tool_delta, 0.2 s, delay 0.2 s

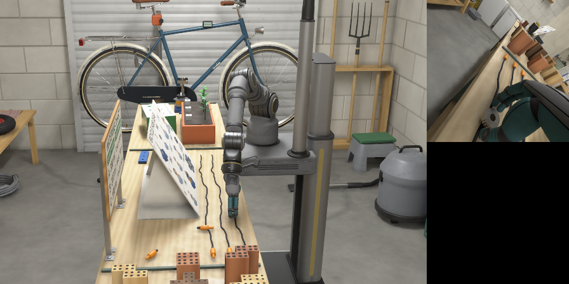R 66 748 1423, 0 100 0, -11 0 -99, 37, tips 13 14 104, 20 64 105, 5 64 106. Base. Camera 766, 0 34 94, 100 0 0

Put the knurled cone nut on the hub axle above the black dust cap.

R500500501500500500489t500505500i500495500m500494500 B500500500
